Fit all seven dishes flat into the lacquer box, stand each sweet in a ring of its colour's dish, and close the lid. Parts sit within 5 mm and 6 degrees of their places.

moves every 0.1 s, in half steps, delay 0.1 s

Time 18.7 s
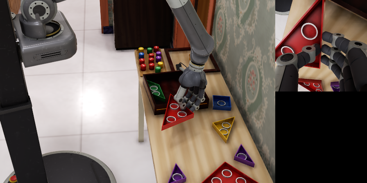C537 R551756565483598490586520547000t500489674i530509677m500509677r470509677e505611581

R505482616500558502500
R505494616500558502500
R503500616500558502500e486522561
R505500616500558500500
R505498616500558500500
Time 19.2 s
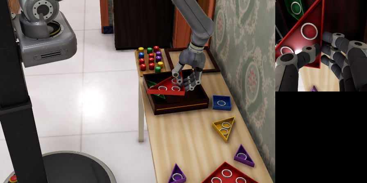C537 R552753598479598501598521494000t500489674i530509677m500509677r470509677e500612598

R506500612500556500500
R504508604502552500500
R502516590502546500500
R504522560502532500500
R503524530502516500500
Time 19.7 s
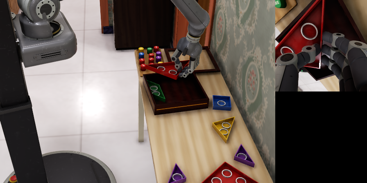C537 R553755627482598510583521449000t500489674i530509677m500509677r470509677e495618611

R500516510
hold
R500498500500500500500
hold
R500498498
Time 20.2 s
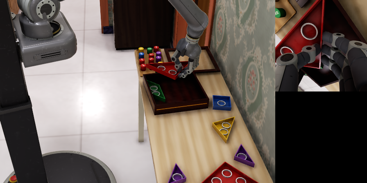C537 R554758629483598511581520445000t500489674i530509677m500509677r470509677e495622613

R500498498502500500500
hold
R498504498500500500500
R498516500498500498500
R498526500496500496500
